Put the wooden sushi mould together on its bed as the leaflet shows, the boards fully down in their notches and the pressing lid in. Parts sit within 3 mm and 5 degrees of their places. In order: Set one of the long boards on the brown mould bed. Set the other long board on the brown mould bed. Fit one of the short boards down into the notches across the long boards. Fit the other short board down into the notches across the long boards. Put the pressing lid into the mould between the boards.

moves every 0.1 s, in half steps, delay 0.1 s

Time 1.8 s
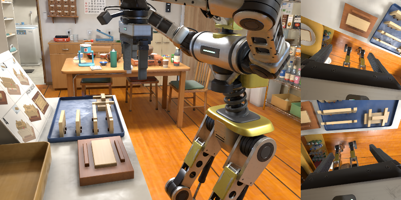C517 R479536507500600500461500592110e486493578 L489536423500600500461500592110e554491394

hold
B500500496
B501500487
B502500474
L499500502 B504500460
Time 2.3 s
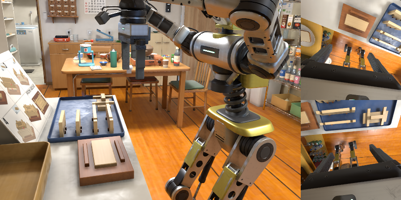C517 R478536509500600500464500593110e487493579 L487536425500600500464500593110e552491395

R499500502 B505500449
L498500504 B505500440
R501500503 B505499434
B506499429
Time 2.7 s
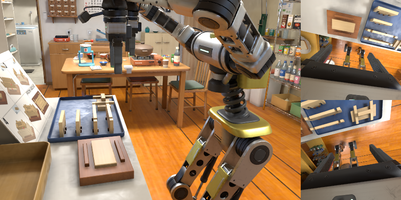C517 R479536525500600500480500598110e497493591 L473536441500600500479500598110e534491399

B506500426
L498500499 B506500427
B506500430
B505499435
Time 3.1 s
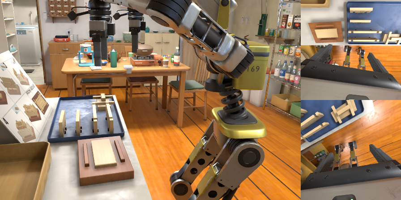C517 R483536547500600500502500600110e516493607 L458535466500600500502500600110e509491412

B505499443
B504500453
L501500498 B503500463
R499500497 B502500476
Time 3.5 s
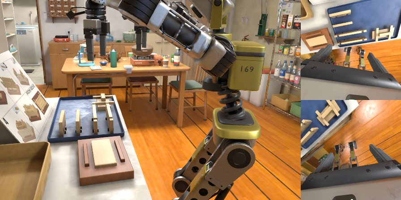C517 R490536562500600500519500598110e533493616 L452536486501600500518500598110e491491425

L501500498 B501500489
hold
R499500497
hold
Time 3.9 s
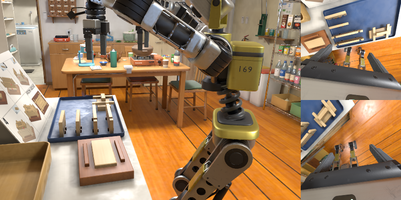C517 R491536564500600500522500598110e538493618 L451536490500600500521500598110e487491429

L500500500
hold
hold
R502500514500504500500 L498506499500492500460
R504500529500510500500 L499512497500484500460
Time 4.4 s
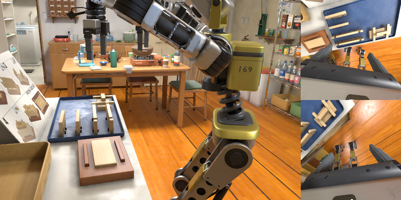C517 R491536564500600500522500598110e538493618 L451536490500600500521500598109e488491429

R504500538500514500500 L499518497500478500460
R505500540500514500500 L497520496500472500468
R503500535500512500500 L497522496500468500500
R502500528500510500500 L497524496500466500500
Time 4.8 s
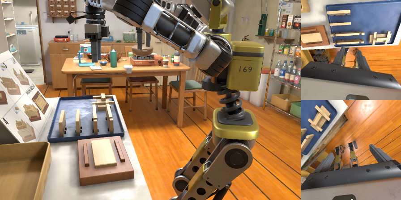C517 R492536573500600500532500595110e542496621 L451540489500600500502500600038e487492428

R502500514 L498524495500464500500
L498524495500464500500
R500500500 L498524495500464500500e503498495
L496524494500464500500
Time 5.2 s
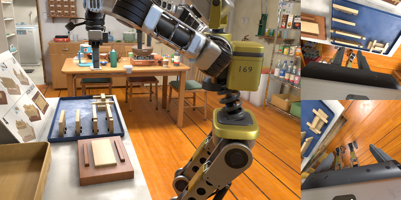C517 R492536575500600500535500594110e544497623 L450545488500600500475500597038e487493426

L497524496502466501500
L497526496500466500500
L498524495500464500500
L497524496500464500500
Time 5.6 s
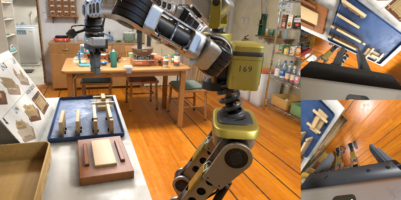C517 R492536575500600500535500594110e544497623 L449551487500600500449500586038e487494425

L498524495500464500500
L498524495500466500500
L497524496500466500500e502498501
L497522496500464500500
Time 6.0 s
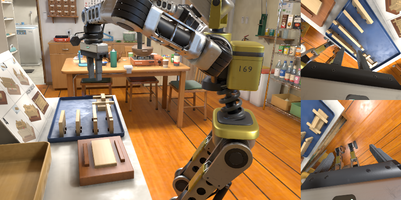C517 R492536575500600500535500594110e544497623 L449556486500600500428500569038e487495425

L497522496499464502500
L498524495500464500500
L498524495500464500500
L497524496500466500500
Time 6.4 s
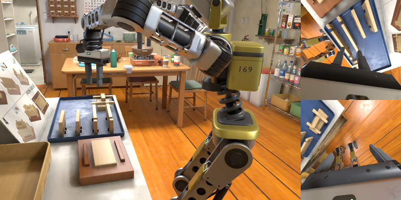C517 R492536575500600500535500594110e544497623 L449561485500600500411500546038e487495425

L497524496500466500500
L497524496500464500500
L497524496500464500500
L500526496500464500500e499500502
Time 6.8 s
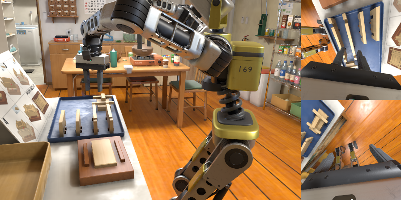C517 R492536575500600500535500594110e544497623 L448567484500600500402500520038e486497425

L499524497502466501500
L499522497500466500500
L499522497500468500500e494518495
L496522498500470500500e494520495
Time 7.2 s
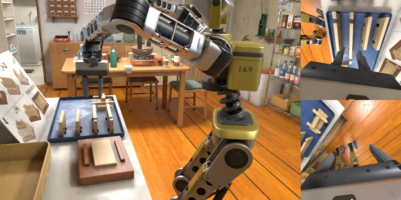C517 R492536575500600500535500594110e544497623 L448572483500600500400500494038e486497425

L499518497500476500500e496510498
L500514500499482502500
L500508500500490500500
hold
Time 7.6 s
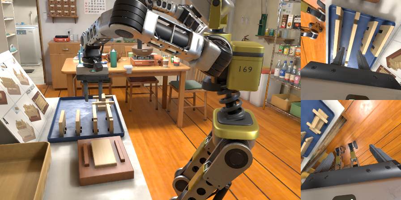C517 R492536575500600500535500594110e544497623 L448576483500600500403500477038e485500425

R500500500 L500500500500500500500
L500500500
L500504500
R500500500500502500500 L501522498
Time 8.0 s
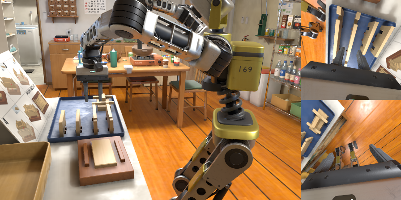C517 R492536575500600500535500594110e544497623 L447576483500600500403500477038e485500425

L501546498
L500560500e486540498
L500564500e486544498
L500556500
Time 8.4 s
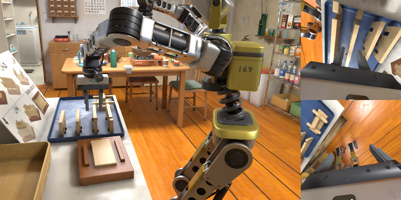C517 R492536575500600500535500594110e544497623 L448586483500600500403500477038e483505425

L500542500
L500520500
hold
L500500500
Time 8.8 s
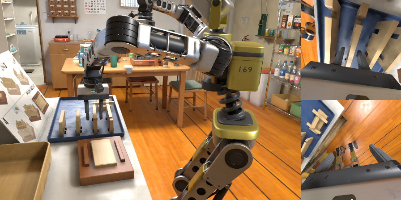C517 R492536575500600500535500594110e544497623 L448594483500600500403500477038e481510426

L500500500
L500500500500500500462
hold
hold
hold
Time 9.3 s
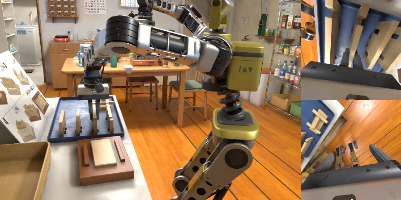C517 R492536575500600500535500594110e544497623 L448594483500600500403500477012e481510426

L500496500
L500480500
L500460500
L501442494
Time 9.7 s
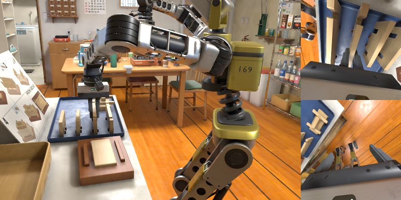C517 R492536575500600500535500594110e544497623 L448591483500600500403500477012e481509425

L502430483
L507428459
L510434434500498500500
L511452412
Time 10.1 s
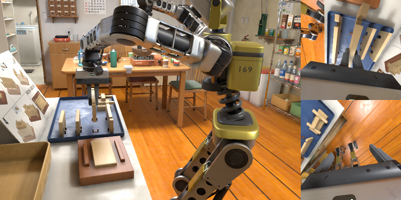C517 R492536575500600500535500594110e544497623 L449576476500600500403500477012e486504419

L514470402e553502428
L514486398498498499500e553522428
L514494398e554538429
L515500396498498499500
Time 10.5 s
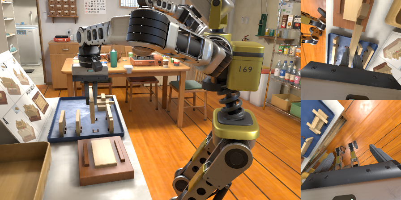C517 R492536575500600500535500594110e544497623 L452570455500600500403500475012e497505403

L515500396
L515506396498498499500
L513514400498496499500
L510528414
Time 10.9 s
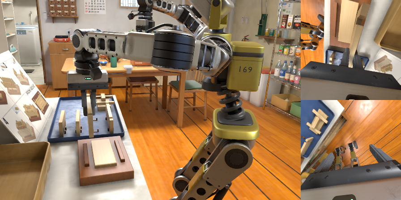C517 R492536575500600500535500594110e544497623 L455571432500600500404500474012e511515389

L509536431
L506540456
L501540479
L502524492
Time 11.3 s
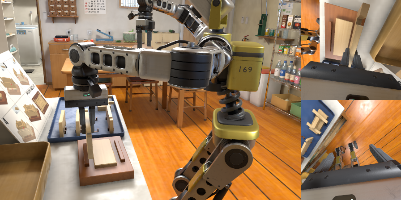C517 R492536575500600500535500594110e544497623 L457579419500600500404500473012e519522384

hold
hold
hold
L502512501500498500500
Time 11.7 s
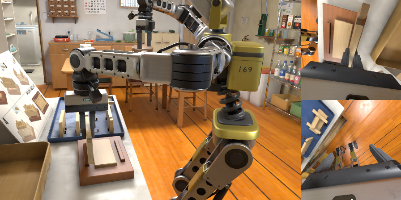C517 R492536575500600500535500594110e544497623 L457581418500600499404500473012e520523384

L506524501
L505524498
L503518499502500501500
L500516500
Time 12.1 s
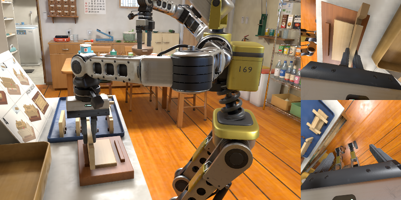C517 R492536575500600500535500594110e544497623 L458585418500600499404500472012e521524383

L500514500
L500512500
L500510500
L500506500
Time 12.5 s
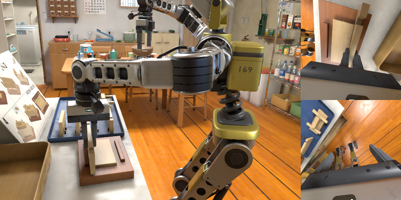C517 R492536575500600500535500594110e544497623 L458588418500600500404500472012e521525383

L500504500
hold
hold
L500500500500500500526
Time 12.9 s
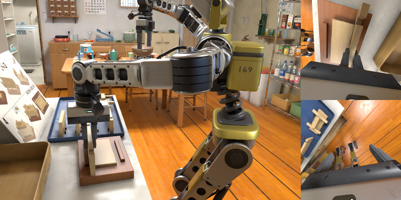C517 R492536575500600500535500594110e544497623 L458589418500600500404500472012e520525383

hold
hold
hold
L500496500
L500478500
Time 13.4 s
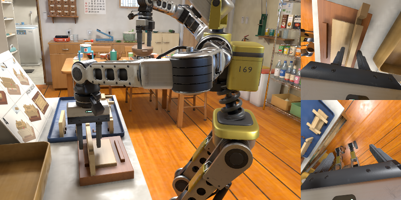C517 R492536575500600500535500594110e544497623 L458589418500600500404500472038e520525383

L501456503
L500440513
L502438532
L504454566
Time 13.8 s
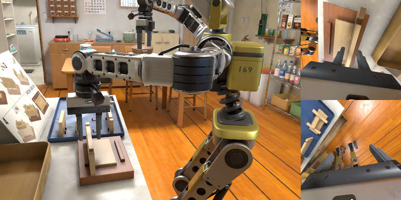C517 R492536575500600500535500594110e544497623 L458580420500600500404500472038e521524383

L505476596500502500500
L506494607
L506502607501502498500
L505506609
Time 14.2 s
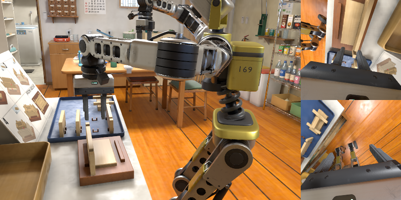C517 R492536575500600500535500594110e544497623 L459574438499600499404499473038e511518388

L505506609502502501500
L506506607502504501500
L507506605
L505506600500502500500
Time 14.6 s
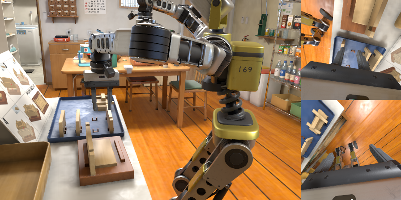C517 R492536575500600500535500594110e544497623 L460575462500600500403500475038e497512401

L505504591e453480570
L504504575502502501500
L504502557
L503502530
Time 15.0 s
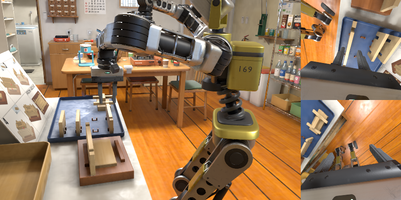C517 R492536575500600500535500594110e544497623 L461576482500600499403500476038e486508416

hold
hold
L498500499
L500504500
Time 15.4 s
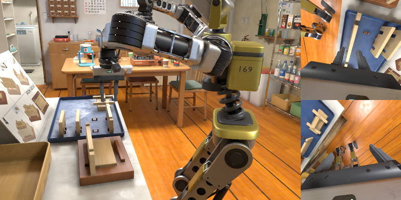C517 R492536575500600500535500594110e544497623 L462576486499600500403499476038e484508419

L500522500
L498544499
L498558499
L500564500
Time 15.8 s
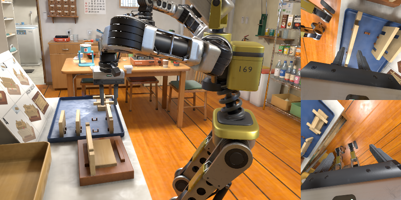C517 R492536575500600500535500594110e544497623 L461581486500600500403500476038e484510419

L500554500
L500538500
L500520500e497500505
Le500498500
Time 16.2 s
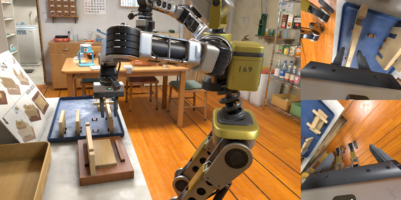C517 R492536575500600500535500594110e544497623 L461593486500600500403500476038e482515421

L500500500
hold
L500500500501500498462
hold
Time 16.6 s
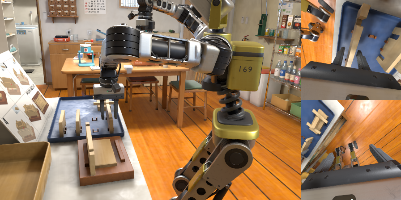C517 R492536575500600500535500594110e544497623 L461594486499600500403499476038e482515421

hold
hold
L500496500
L500480500
